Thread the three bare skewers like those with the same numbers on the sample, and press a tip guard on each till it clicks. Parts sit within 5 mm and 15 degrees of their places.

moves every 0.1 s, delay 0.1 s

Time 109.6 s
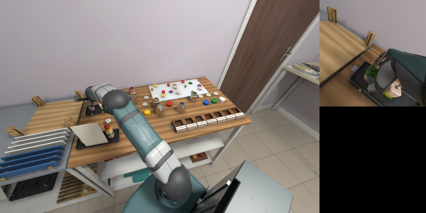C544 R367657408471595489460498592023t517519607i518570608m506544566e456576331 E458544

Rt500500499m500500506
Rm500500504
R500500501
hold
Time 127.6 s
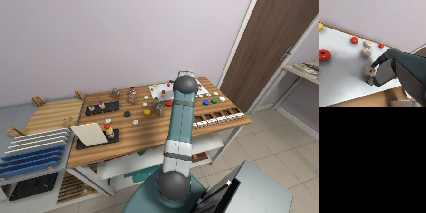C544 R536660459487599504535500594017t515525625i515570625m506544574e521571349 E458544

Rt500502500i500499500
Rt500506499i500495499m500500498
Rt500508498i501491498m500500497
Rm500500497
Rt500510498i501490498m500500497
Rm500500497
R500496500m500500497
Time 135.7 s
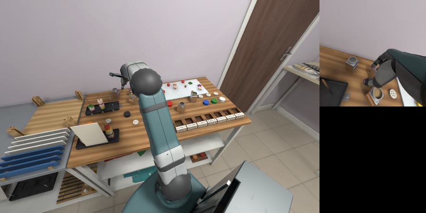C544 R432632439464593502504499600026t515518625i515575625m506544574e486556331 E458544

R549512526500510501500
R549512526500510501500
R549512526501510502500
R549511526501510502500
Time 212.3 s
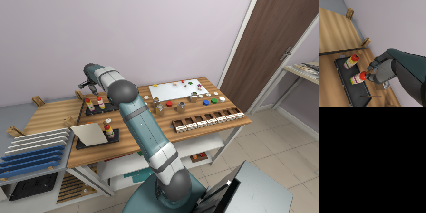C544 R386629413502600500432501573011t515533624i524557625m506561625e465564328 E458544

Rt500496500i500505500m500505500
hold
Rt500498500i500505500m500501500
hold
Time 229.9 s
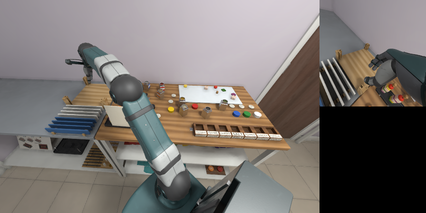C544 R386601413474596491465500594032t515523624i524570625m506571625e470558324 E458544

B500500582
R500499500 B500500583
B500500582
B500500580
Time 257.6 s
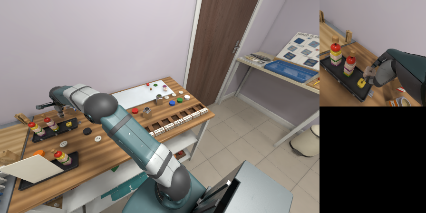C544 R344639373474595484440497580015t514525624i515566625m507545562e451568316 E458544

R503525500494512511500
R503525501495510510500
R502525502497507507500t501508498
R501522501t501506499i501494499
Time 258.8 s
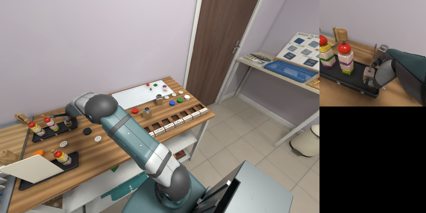C544 R345656374454587481458497591026t514518624i515574625m507544566e450571317 E458544

Rt501499500i500502500
Rt500493502i500509502
Rt500482502i500520501m500500502
R500500499t500475500i500524499m500500502
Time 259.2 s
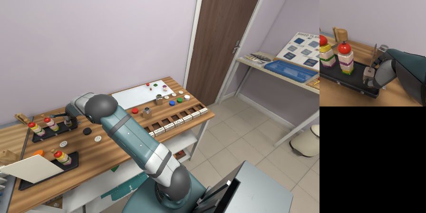C544 R345656374454587481458497590030t515516624i515578626m507544572e450571317 E458544

Rt500477497i500520497
hold
hold
hold
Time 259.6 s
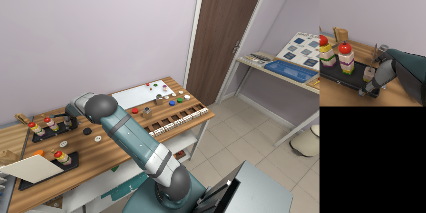C544 R345656373454587481458497590069t515490624i515604624m507544574e450571317 E458544

hold
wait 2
R500492500t500515501i500488501
R500481500t500516500
R500465501t500514498i500488499
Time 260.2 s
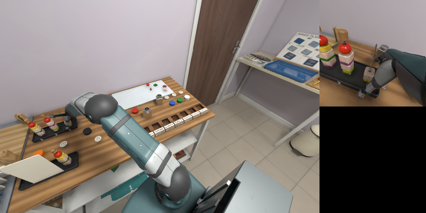C544 R345655373454587481458497590067t515491624i515602625m507544574e450570317 E458544

R501454501t500509493i500489489
R501453501t501511486i501486482
R501458501t501510486i501489485
R505469503500501500500t500506494i500500499
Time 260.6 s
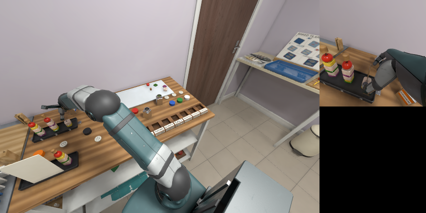C544 R345638374454587481458497591038t515509618i515582616m507544574e454564315 E458544

R513481508499503500500t499504497i500498500m500500499
R527492518499505501500t499499500i500500499m499500500
R539500526500507501500t500501499i501496496m500500499
R546505531500509501500t501503499i501496497m500500497
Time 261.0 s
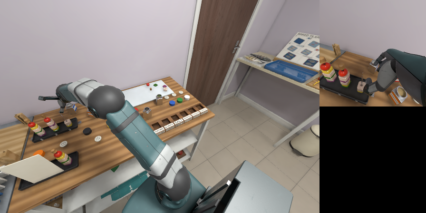C544 R351629378453586483462497592029t515516610i516577610m506544573e459559314 E458544

R548508532499509500500t500504499
R548509532499509500500t501501497i500501499m500500502
R548509532500510501500
R549509532500510501500
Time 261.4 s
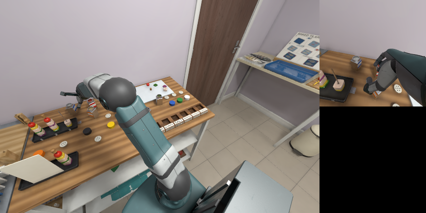C544 R370631391450586489474497597025t516519608i516574607m506544571e468554316 E458544

R549508532500510500500m500500501
R548508533500510500500
R549509533500510500500
R549509533500511501500
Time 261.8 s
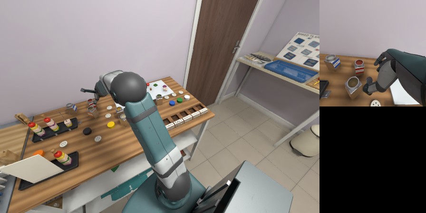C544 R390635405447585496489497599028t516517606i516577607m506544574e475552319 E458544

R550509533500511501500
R549508532500510500500
R549508532500510500500
R549508532500510501500
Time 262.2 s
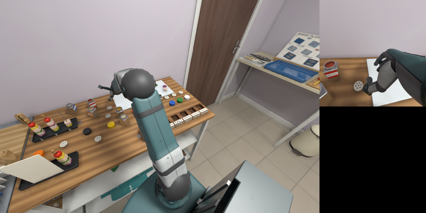C544 R410639418446584504504498600028t516517606i516577607m506544574e481552323 E458544

R549509533500511501500
R549509533500510501500
R549509532500510500500
R550508532500510501500
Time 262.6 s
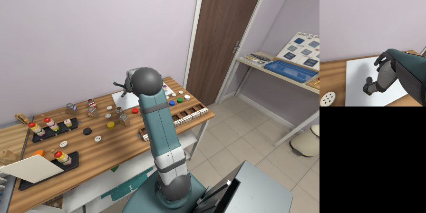C544 R433643434447584513521498598028t516517606i516577607m506544574e488555330 E458544

R550508532500510501500
R549508532501510501500
R549509532501509501500
R549509532501509500500
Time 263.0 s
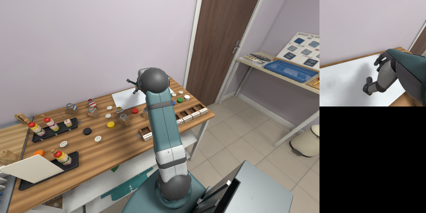C544 R450646446448583520534498594028t516517606i516577607m506544574e492558336 E458544

R550509532500509500500
R549508531500509501500
R549508531501509501500
R549509531501509501500
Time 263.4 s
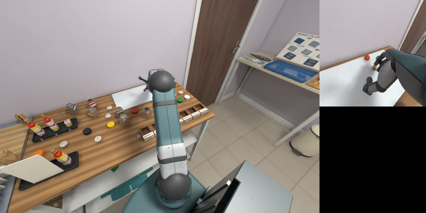C544 R470649460450582527546499589028t516517606i516577607m506544574e498564344 E458544

R549509531501508501500
R548508530501508501500
R545507528501507501500
R537506523501506500500
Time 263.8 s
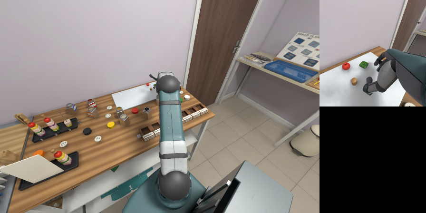C544 R490653474453581534557499582028t516517606i516577607m506544574e505574351 E458544

R527505517501504500500
R516502509
R508501504500501500500
R503500501
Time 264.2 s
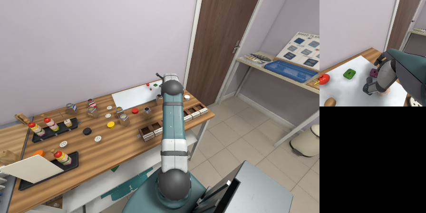C544 R502655481455581537562498579028t516517606i516577607m506544574e509581356 E458544

hold
hold
R502504502
R504509505500501500500
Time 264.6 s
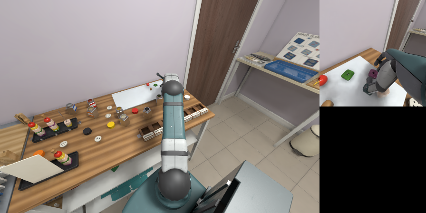C544 R503655482455581537562498578028t516517606i516577607m506544574e509582356 E458544

R507516509
R508519510501501500500
R506520507
R503516503t500505500i500495500
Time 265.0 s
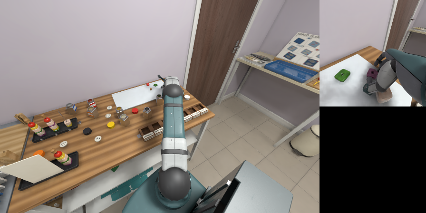C544 R506663486455581538563498578028t516517606i516577607m506544574e511590360 E458544

R501510500
R500504500
Ri501495500
R500503500t499502500
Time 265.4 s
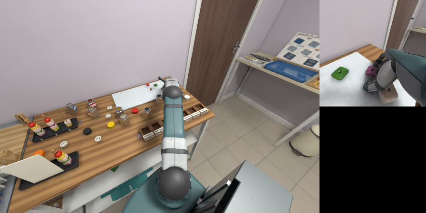C544 R506665486455581538563498578022t517521606i517572607m506544574e511591361 E458544

R501503500i500495500
Rt498497500i500496500
Ri500495500
Rt499501500i500499500
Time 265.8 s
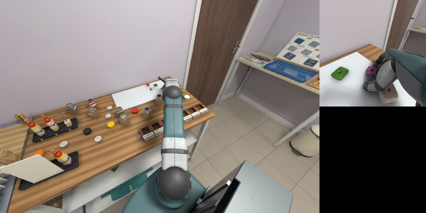C544 R506665486455581538563498577019t518521606i517567607m506544574e511591360 E458544

R501502499500500500500t499505500i500499499m500500498
Rt499507499i500498498m500500497
R500501500m500500497
R499496500t499505499i501495498m500500497
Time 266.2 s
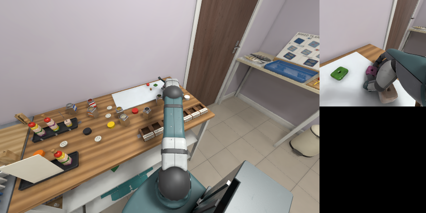C544 R506665486455581539563498577016t518524606i517567607m506544572e511591360 E458544

R499489499m500500497
R492483494500499500500t500503499i501495499m500500497
R481481487500498500500t500501499i501496499m500500497
R468483479500496500500i500497499m500500497
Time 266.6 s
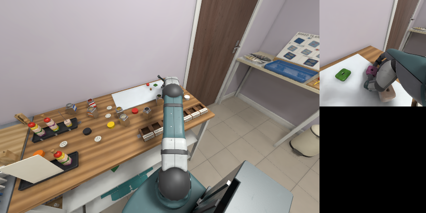C544 R503661484455581538562498578016t518525606i517567608m506544569e510588359 E458544

R459486473500494500500t499500499
R456488470500493500500
R454490469500493500500t500501500i501496499
R453491470499493500500t500502500
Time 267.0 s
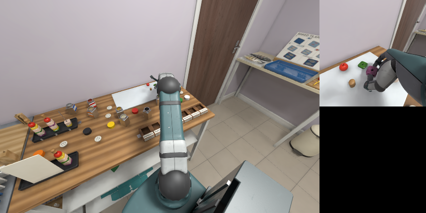C544 R487655472452581535556497583016t517524606i517567608m506544566e504575352 E458544

R453491470499492500500t500503499i501495498
R453491470500492500500m500501498
R453491469500492500500
R453491469499492500500t500502499i500496499
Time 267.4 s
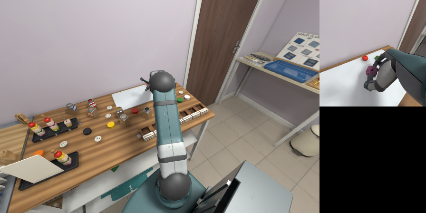C544 R468651459448581529546497589016t517525607i517567608m506544565e498565344 E458544

R453491470499492500500
R453491470499491500500t500503499i501495499
R453491469500491500500t500502499m500500499
R452490469500491500500
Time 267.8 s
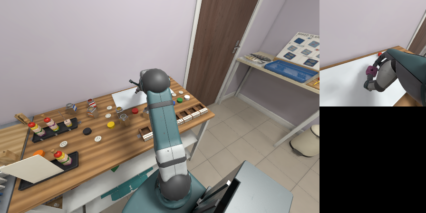C544 R449647446446581522535498594016t518525607i517567608m506545564e492559337 E458544

R452490469500491500500t500501499i500496499m500500501
R453491470500491500500i500497499
R453491469499491500500m500499502
R453491469499491500500m500499502
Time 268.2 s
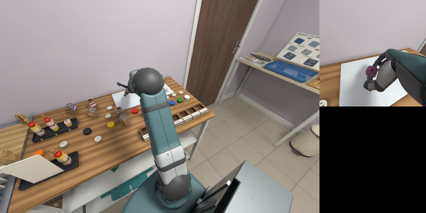C544 R429643433443581515522497597016t518525607i517567608m506545565e486555330 E458544

R453491469500491500500
R453491469500491500500m500500502
R453491469500491500500i501496498
R452490469500491500500
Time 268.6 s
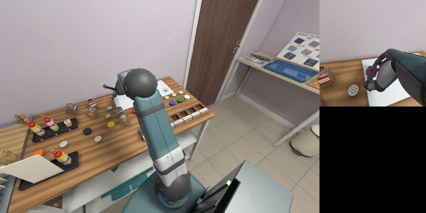C544 R410639419442581507509498600016t518525607i517567608m506544567e481552324 E458544

R452490469500491500500
R453490468500491500500
R453491468500491500500m500500499
R453491469500491500500t500502499
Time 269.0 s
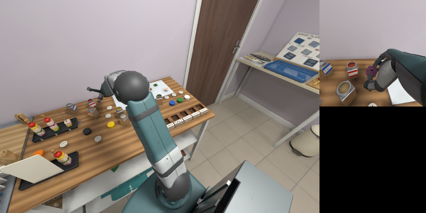C544 R388635404442581498493498600016t518525607i517567608m506544567e474552319 E458544

R453491469500491501500i501495499m500500498
R453491468500491501500t500503498i501494498m500500497
R454491468500491500500t500504498
R454491469500492500500m500501498
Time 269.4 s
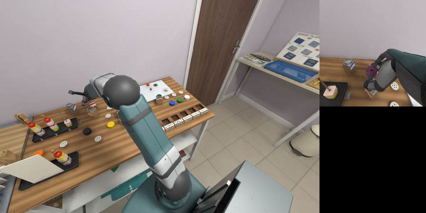C544 R371631393442581491482498598016t518525607i518567608m506544565e469554317 E458544

R455491470500492500500
R458492472500493500500m500501499
R463494474500494500500
R469497478500495501500
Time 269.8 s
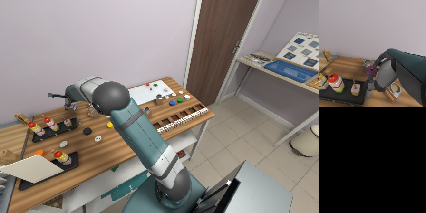C544 R353628381444581484471498596016t518525607i518567608m506545563e462557314 E458544

R475500482500496501500t499502499i500495498
R482503488500497500500
R488505492500498500500t499500499i500497499m500499501
R494504496t500500499m500499502
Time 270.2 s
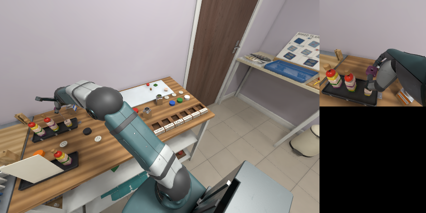C544 R344629374445581481465498594016t518525607i517567608m506545563e457561313 E458544

R499502498m500499503
Rm500500503
R500500500
hold
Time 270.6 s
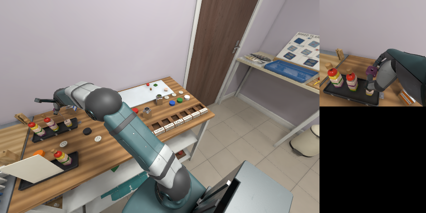C544 R343629373444581481465498594017t518524606i517567608m506544566e456561313 E458544

hold
R501504499
R502507498
R502509499
R501510500
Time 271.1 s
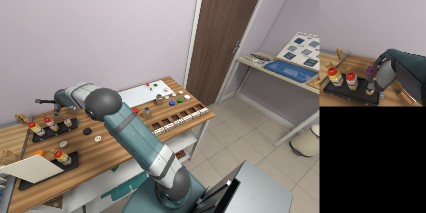C544 R343631373444581481465498594017t518524606i517567608m506544567e456562313 E458544

R500518500501499498500
R500527500501497496500
R500536500502496495500
R500541500503495494500
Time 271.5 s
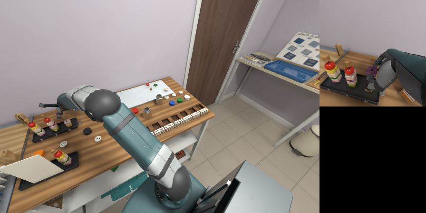C544 R343639373447583480463498593017t518524606i517567608m506544567e454564314 E458544

R500536500502496495500
R500527500501498497500m500500501
R500514500i500499500m500500501
R500506500t500499500i500501500m500500499
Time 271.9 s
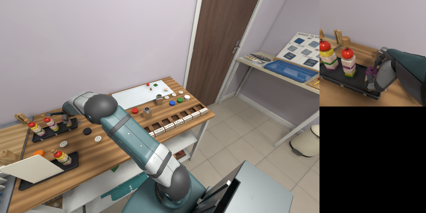C544 R343654373454587480458498591017t518524606i517567608m506544567e450570317 E458544

Rt500496500i500503500m500500499
Rt499494501i499505499
Rt498494500i499508499m500499504
Rt498498500i499505500m500499505
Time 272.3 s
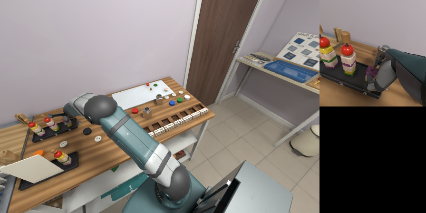C544 R343655373454587480458498591023t518519607i517571608m506544567e449571317 E458544

Rm500500505
Rt501499504i499503506
Rt502491513i498512514
Rt501480517i499523516m500500502
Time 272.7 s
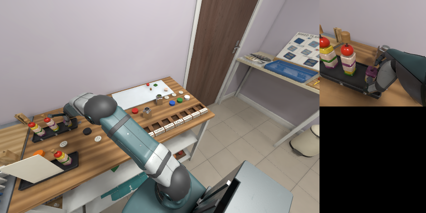C544 R343655373454587480458498591027t516518607i516576609m506544572e449571317 E458544

Rt498475512i500525509
Rt498480504
Rt499488499i501507499
Rt499494499
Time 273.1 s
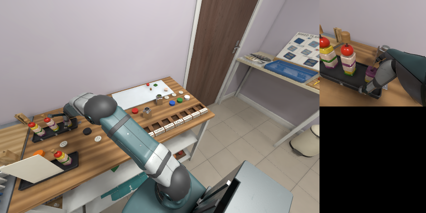C544 R343655373454587480458498591065t516493624i515604624m506544574e449571317 E458544

hold
hold
R500493500t500511502i500494502
R500483500t500512502i500488502
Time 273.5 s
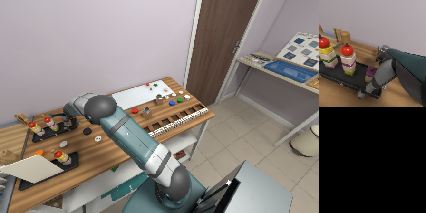C544 R343655373454587480458498591072t515488623i515606624m506544574e449571317 E458544

R501468500t500515501i500488501
R501457500t500511500i500489500
R500451500t500509499i500490499
R500453500t500511500i500488500
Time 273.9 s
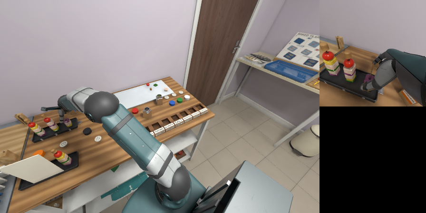C544 R343640373454586480458498591047t515505625i515591625m506544574e452566315 E458544

R501462501t500512500i500488500
R504473504500501500500t500503500i500497500
R514485513500503500500t500505500i500495500m500500498
R526495523500506500500t500502500i500496500m500500501
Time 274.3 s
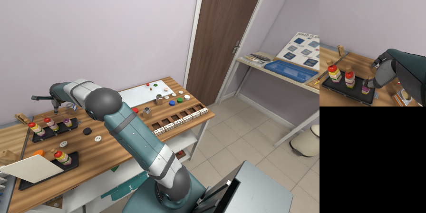C544 R345626374454586481459498591033t515514625i515580625m506544574e456562313 E458544

R535501531500508501500m500500501
R539506534500509501500t500500499i500499500
R541509536500509501500t500505499i500495499m500500499
R542510537499509500500t500499500i500499500m500499500
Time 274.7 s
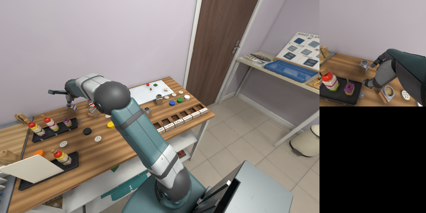C544 R359627387451586486469498595028t515516624i515576625m506544574e462558315 E458544

R542509537499509500500t500503500i500496500m500500499
R542509537500509501500t500500501i500502500m500500501
R542510537500509501500i500502500
R542509537500509501500
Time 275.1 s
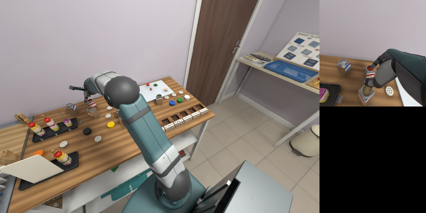C544 R376631403448585492483498598025t515519624i515574625m506544574e468556320 E458544

R542510537500509500500
R543509538500510500500
R543510538499510501500
R542510537500510501500
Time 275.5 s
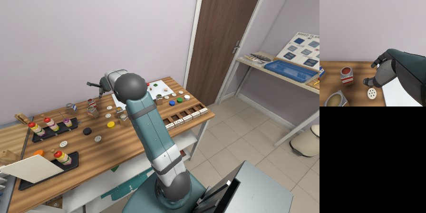C544 R394635419447585499497499600026t515518625i515575625m506544575e474556325 E458544

R541509536500509501500
R541509536500509500500
R542509537500509500500
R543509537500509501500
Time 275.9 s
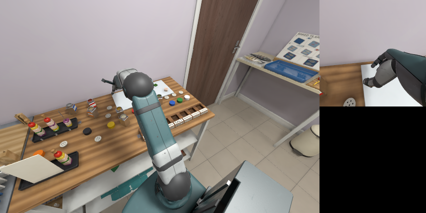C544 R413639436446584507512499599026t515518625i515575625m506544575e479560333 E458544

R542509536500509501500
R542509536501509501500
R542510537501509501500
R542510537500508501500
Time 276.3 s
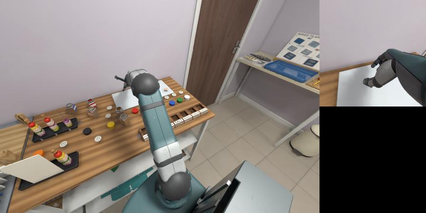C544 R430643452446583514525499597026t515518625i515575625m506544575e484566341 E458544

R542509536500508500500
R542509536501508501500
R543509536501508501500
R542509536500508501500
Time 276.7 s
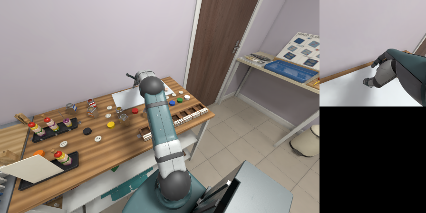C544 R445647466447583520535500594026t515518625i515575625m506544575e488572347 E458544

R541509535500507501500
R538509533501507501500
R531507526501505501500
R523504519501504500500
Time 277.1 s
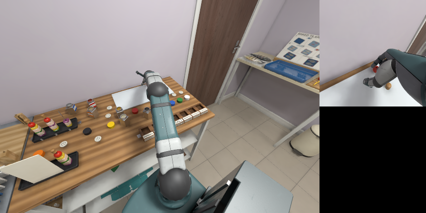C544 R461651480449582525545500589026t515518625i515575625m506544575e493583355 E458544

R513502511
R506501504
R502500501
hold
